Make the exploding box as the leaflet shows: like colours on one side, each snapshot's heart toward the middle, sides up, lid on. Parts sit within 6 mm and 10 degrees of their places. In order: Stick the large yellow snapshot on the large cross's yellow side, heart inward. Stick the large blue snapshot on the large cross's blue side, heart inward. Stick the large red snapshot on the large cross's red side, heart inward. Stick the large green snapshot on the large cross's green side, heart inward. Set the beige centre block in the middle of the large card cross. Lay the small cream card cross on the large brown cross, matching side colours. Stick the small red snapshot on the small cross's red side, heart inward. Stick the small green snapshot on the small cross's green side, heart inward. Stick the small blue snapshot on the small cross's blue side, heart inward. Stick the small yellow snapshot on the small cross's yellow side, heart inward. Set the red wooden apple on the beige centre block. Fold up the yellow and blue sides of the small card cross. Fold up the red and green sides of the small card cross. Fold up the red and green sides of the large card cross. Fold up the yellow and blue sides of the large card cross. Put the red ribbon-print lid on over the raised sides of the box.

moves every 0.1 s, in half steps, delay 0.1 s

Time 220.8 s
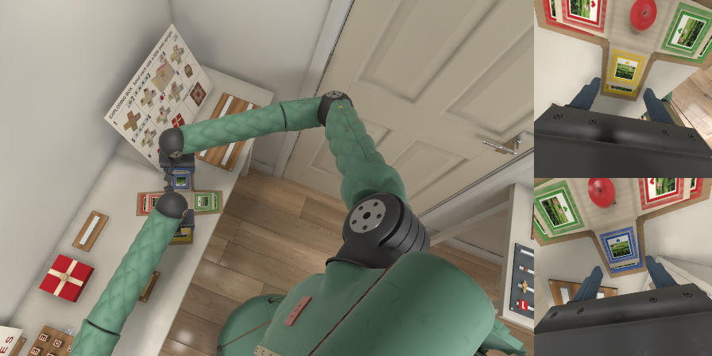C567 R462811383500600500400500495076e585739407 L464811332499600500600501505076e420755214

hold
R501512496500498500500 L500514497
R501528496 L500528497501500499500
R500532497 L501532499
R500526497 L501528499
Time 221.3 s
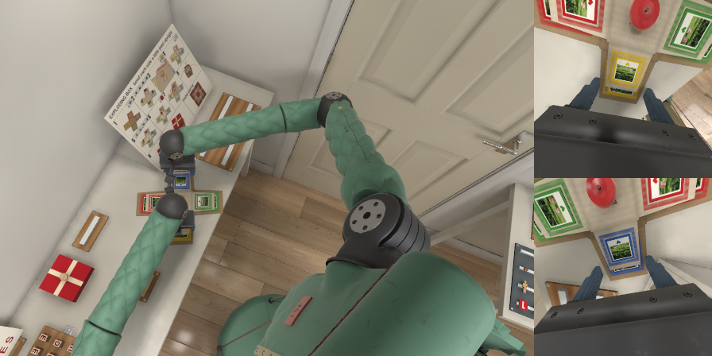C567 R462814382500600500400500495076e584740407 L464814332500600500600500505076e421757213

R503518497 L501518499
R503508497 L500508497
R500502497 L500502497
hold
hold
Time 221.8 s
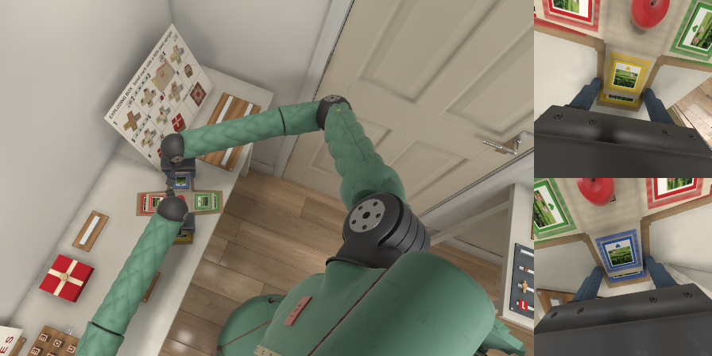C567 R462819382500600500400500495076e584742406 L464819332500600500600500505076e422758213

R500496497500500500486 L501498499500500500485
hold
R501496499
hold
L500498497
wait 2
R503496497501502501500 L496498496500502500500
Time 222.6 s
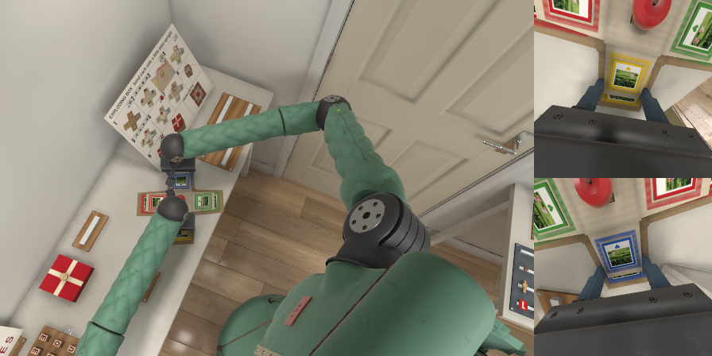C567 R462819382500600500400500495064e584742406 L465819332500600500600500505064e422758213

R503496494501506501500 L491498495500506500500
R504496493500510500500 L486498492500510500500
R505496491500512500500 L481496490500514500500
R507496490500512500500 L481496490500514500500
R505496491500510500500 L484496490500512500500
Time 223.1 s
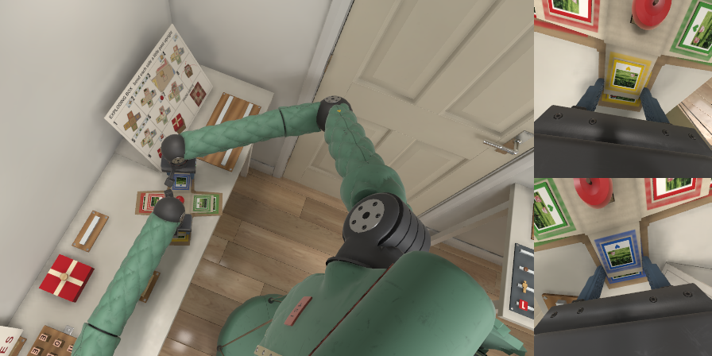C567 R463819381500600500400500502064e585743405 L461819331500600500600500497064e420756212

R504494493506508500500 L490496493494508500500
R503492494511504500500 L496492496489502500500
R503490497514500500500 L500490500487500502500
R500490497514500500500 L500490500487500502500
R501490496516498498500 L501490501486500500500
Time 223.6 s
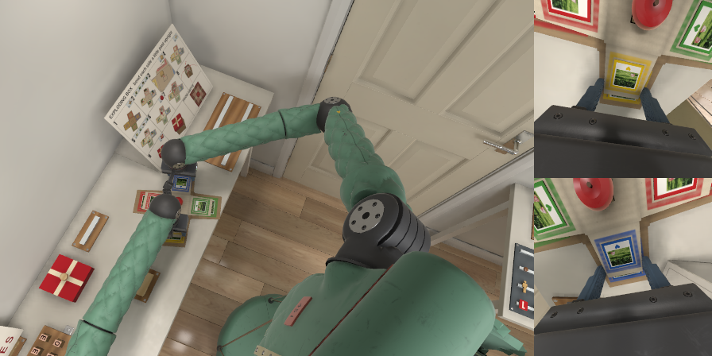C567 R463818380500600507400500509064e585743405 L459818330499600493600500491064e419754214

R501488493516498498500 L501490501483498500500
R501488493513500498500 L501488501486500500500
R501488493510500498500 L502488504492500500500
R501488490 L502486504
R500486489497498500500 L503484506504500501500
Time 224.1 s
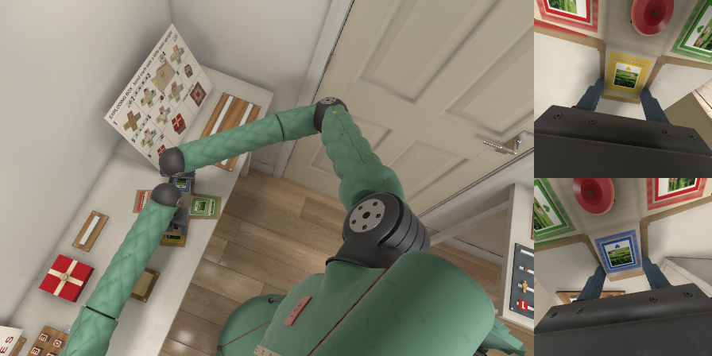C567 R463816380502598521400500509064e582744405 L459816330499598479600499491064e420752222

R501482487493498502500 L503480508507500501500
R501480484492500500500 L503478511508500500500
R501480482492500500500 L503478514510500498500e496492507
R500480480489500500500 L502480516511500500500
R500482477487500502500 L503482517511500500500
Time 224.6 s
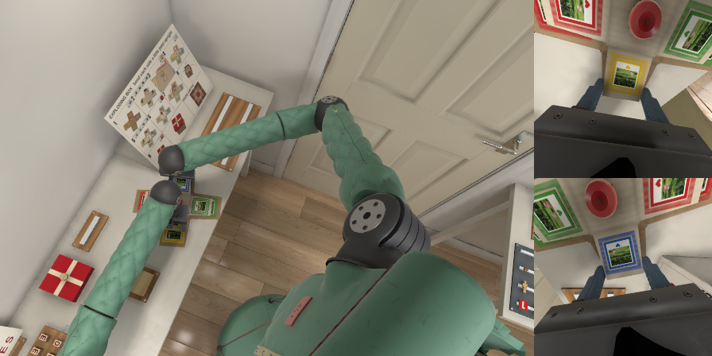C567 R463811378501599516400500508065e582742405 L459811333499599485600500491064e418750222

R500486477487500502500 L502486518514500500500
R499488475486500500500 L503486520516500498500
R499490475486500500500 L503490520516500498500
R500494477487500502500 L502492518514500500500
R501496482489500500500 L503496514511500500500
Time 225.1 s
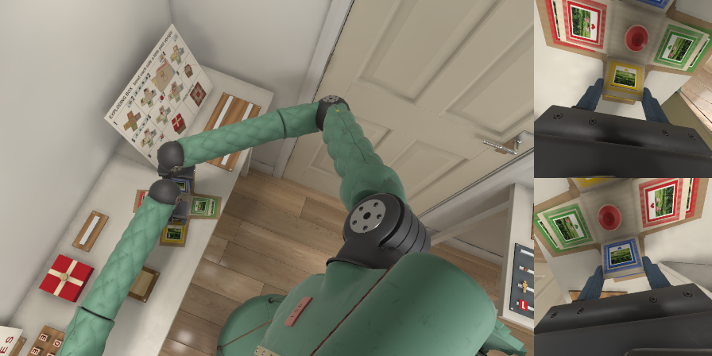C567 R463808373501600506400500509065e583742405 L459808337500600495600500491064e418750221

R500500492496500502500 L503500503503500500500
R502502504504500501500 L501504490496500502500
R502506516511500500500 L501508479489500500500
R502510521516500498500 L499512472483500500500
R502514521516500498500 L501514473484500502500
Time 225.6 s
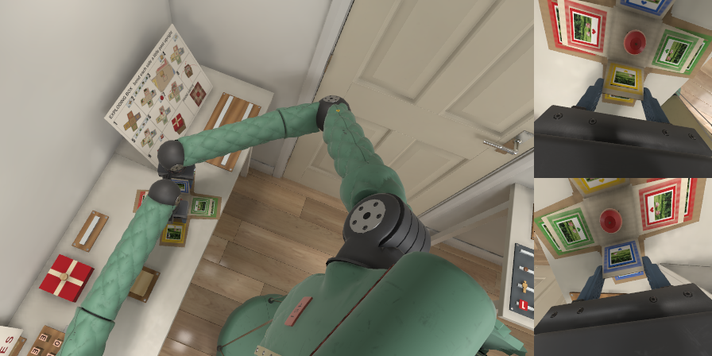C567 R463808373500600505400500509065e583742405 L459808337500600495600500491064e418750221

R502514518514500500500 L500514477487500502500
R503512514511500500500 L501512482490500502500
R503510508507498501511 L501510487494500500511
R502504504503498500500 L501504490
L501500493497500500500
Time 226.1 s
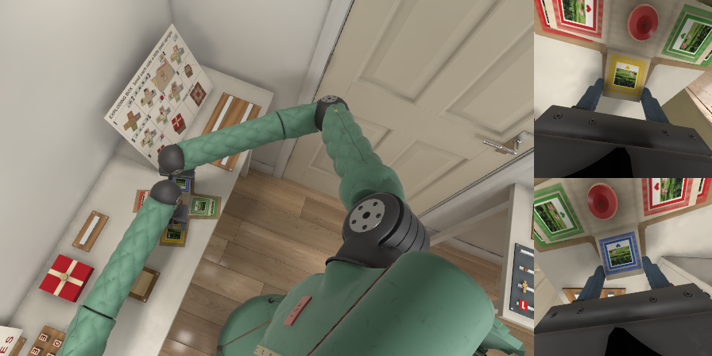C567 R463812378501599516400500508065e583743405 L459812333499599485600500491064e419750222

hold
L501498499
hold
R501498499 L501498496503500500500
R502498513492500500500 L500498483511500500500
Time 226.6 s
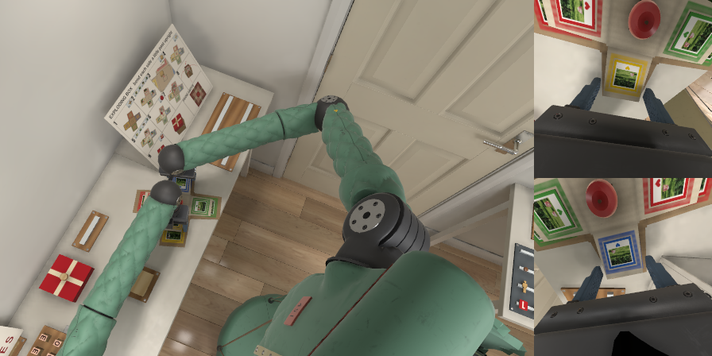C567 R463812378501599516400500508076e582743405 L459812332499599483600500491075e419750222

R503498525482500502500 L499500469518498498500
R503498531479500502500 L499500463521500498500
R502500527480500500500 L499500469520500500500
R503500514487500502500 L498498482514500500500
R502498504
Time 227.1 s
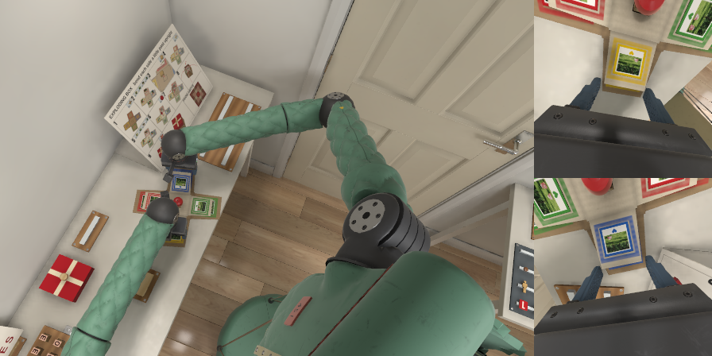C567 R464812385500600502400500508076e586740407 L458812326500600498600500491075e416753208

L501498499500500500500
R500496497500500500464 L503498500500500500465
L501496499500500500500
hold
hold
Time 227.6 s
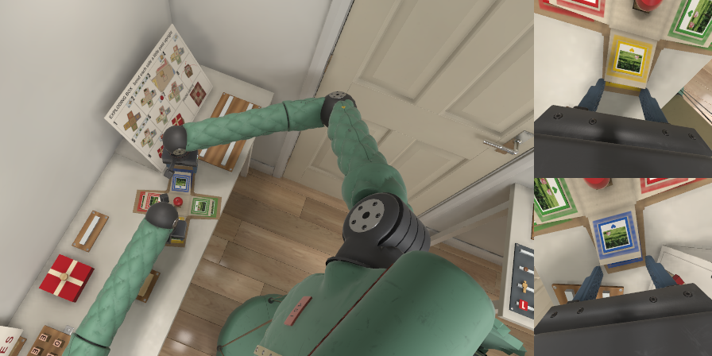C567 R464812385500600500400500508055e587739407 L458813325500600500600500491041e416753206

hold
hold
R501498499
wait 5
R500498497
hold
hold
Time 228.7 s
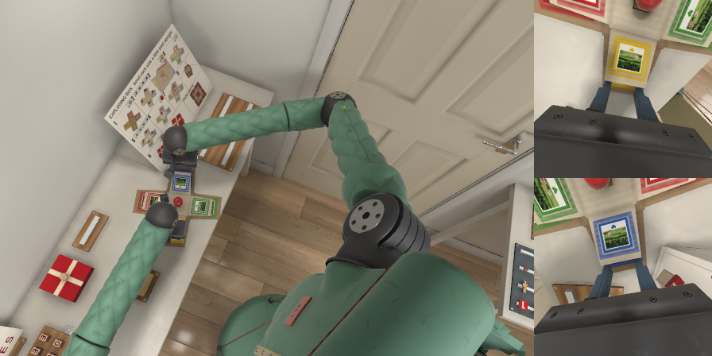C567 R464813385500600500400500508040e587740407 L458813325500600500600500491040e416753206

R501496496
hold
L501498499
R503498491501502499500 L502500504
R503498486 L503500508500498500500
R501492484500502500500 L502494510
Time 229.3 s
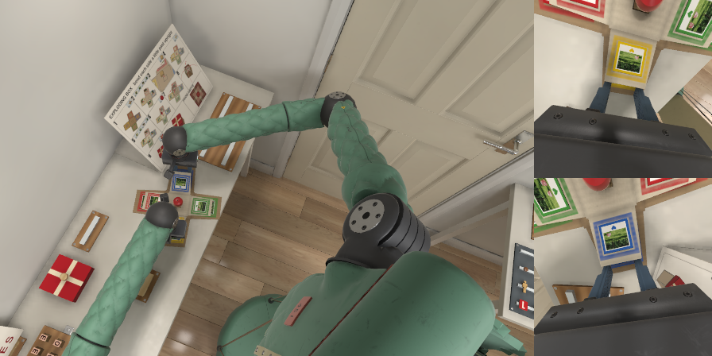C567 R464813385500600500400500508040e587740407 L459813326500600500600500491040e416753206

R500484486 L500486508
R501480482 L502480513503500500500e495490520
R500478477497500500500 L502478518504500501500
R499476472492500500500 L500476523507500501500
R499474469490500502500 L502476527508500500500
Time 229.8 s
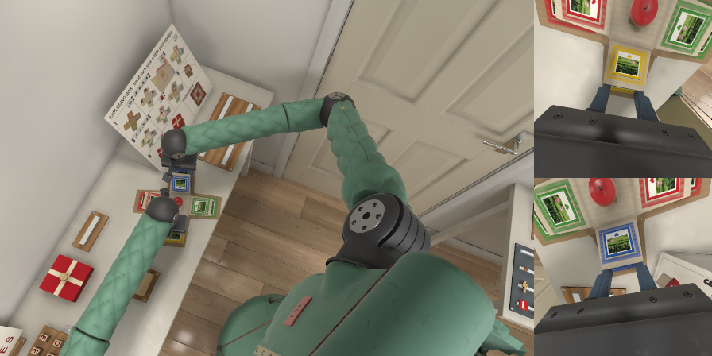C567 R464809381500600499400500509040e586740407 L459810329500600501600500492040e416752210

R499478466492500500500 L503478528510500498500
R498480465490500502500 L503480531511500500500
R498484462487500502500 L502484532514500500500
R498488462483500500500 L502488535517500500500
R498494465483500500500 L502492530517500500500
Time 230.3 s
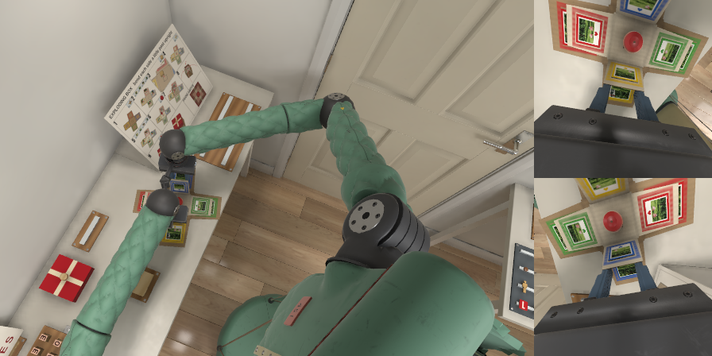C567 R463804371499599488400500509040e586741406 L460804339501599513600500492040e417752213

R499496472484500502500 L502496524517500500500
R500496477487500502500 L503498517513500498500
R500498480490500502500 L503500514510500498500
R501500484492500500500 L502500510508500500500
R501500490 L502498507506500500500
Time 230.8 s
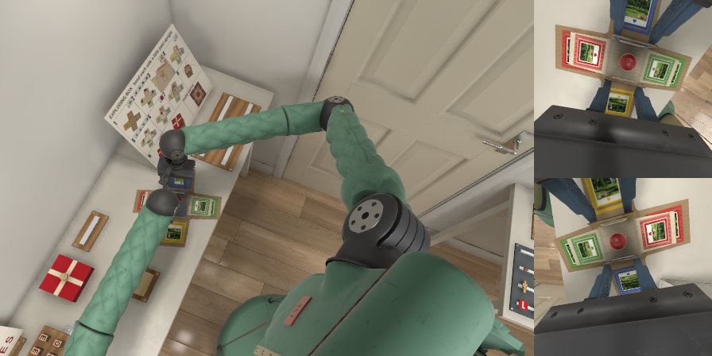C567 R462804365497597476400500509040e587743405 L460804345502597524600500492040e419754212

R501498493
L500496497
R502496504503500500500 L501496490497500500500
R502494513508500500500 L501496482493500502500
R502494524516500498500 L499496472484500502500
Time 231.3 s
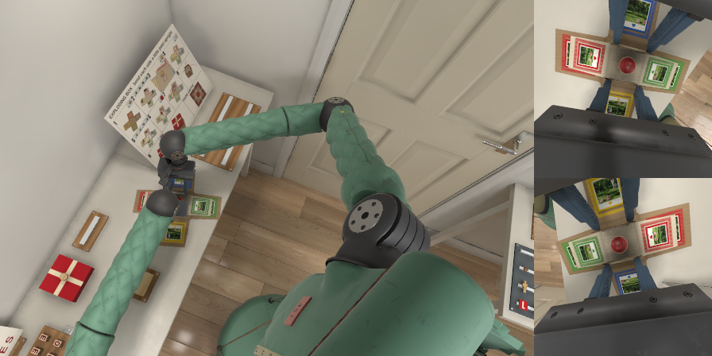C567 R462804365498597475400500509040e587743405 L460804346502597525600500492040e419754212

R504498534521500498500 L499498460479500502500
R504504545523500500500 L498504451477500500500
R505510552523500500500 L499514443477500500500
R504514551518500498500 L497516445483500500500e493492490
R504512542513500498500 L498512451489500500500
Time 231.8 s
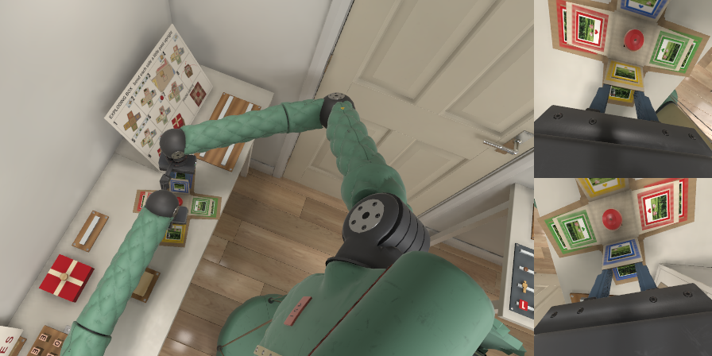C567 R463806375499600492400500509040e586740407 L459806335501600508600500492040e417752212

R503498531 L498498465493500502500
R503488520503500500500 L501488476
R502486507 L501488487
hold
R500496497
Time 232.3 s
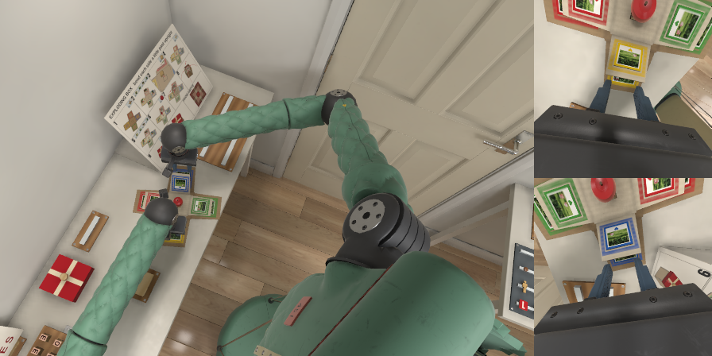C567 R464806383500600498400500509040e587738408 L459806327500600502600500492040e415751208

hold
R501494499501502501500 L501494499
R504478496501508501500 L497478500500506500500
R513464493500516500500 L487464502500516500500
R535468487500536500500 L466468509500538500500
R559480476500558500500 L447480518500560500500
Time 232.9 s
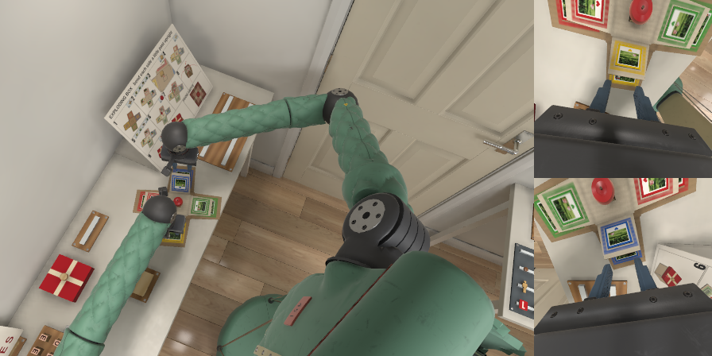C567 R465802383500600499401500515040e589737409 L457803327500600502599500486040e413748208

R573492465501570499500 L433490530500570500500
R577496455501576499536 L426494540500574500535
R567498439500578500500 L435496554500578500500
R548498430500578500500 L450498566500580500500
R529502420501578499500 L472502576501578501500e502458585
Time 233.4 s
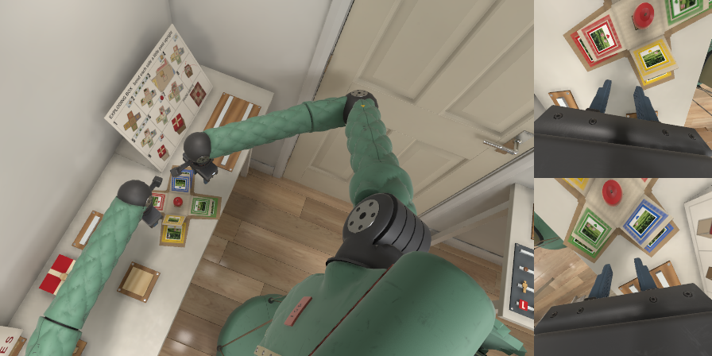C567 R482800372499600500430499572045e604736407 L440800338501600501570500429040e406734216

R517510416501578499500 L483508578501578501500
R507526429500574500500 L491524564501576501500
R505540449500570500500 L497538544501570501500
R504540473500552500500 L500538520501552501500
R503532489500534500500 L503530506501534501500
